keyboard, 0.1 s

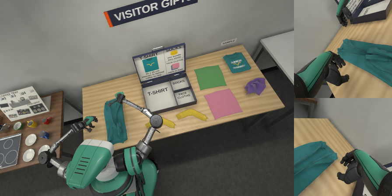R -450 1304 687, -1 100 0, -49 0 87, 30, tips 15 24 124, 21 69 125, 4 69 125, -13 69 122, -27 72 109. L -666 1306 482, 1 100 1, -31 1 -95, 32, tips 15 -23 125, 21 -70 125, 4 -70 125, -13 -71 121, -27 -73 109. Base. Camera 2270, -14 87 47, 99 16 0

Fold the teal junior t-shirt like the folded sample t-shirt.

B -8 -3 0.0
